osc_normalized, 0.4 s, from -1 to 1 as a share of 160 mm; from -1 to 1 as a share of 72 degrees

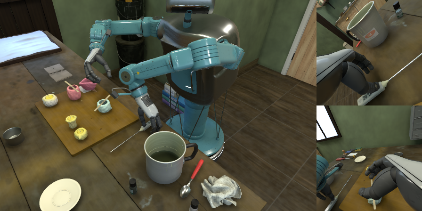R 606 -45 164, -7 82 -57, 100 9 0, 37, tips 15 21 124, 24 72 125, 6 73 125. L 562 198 29, 0 -1 -100, 13 -99 1, 37, tips 15 -21 124, 24 -73 125, 6 -73 125. Camera 962 714 656, -51 -59 -62, -76 65 1

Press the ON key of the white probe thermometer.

[0.000, 0.000, 0.000, 0.000, 0.000, 0.000, 0.23, 0.000, 0.000, 0.000, 0.000, 0.000, 0.000, 0.000, 0.000, 0.000, 0.000, -0.002, 0.056, 0.000, 0.000, 0.000, 0.23, 0.000, 0.000, 0.000, 0.000, 0.000, 0.000, 0.000, 0.000, 0.000]
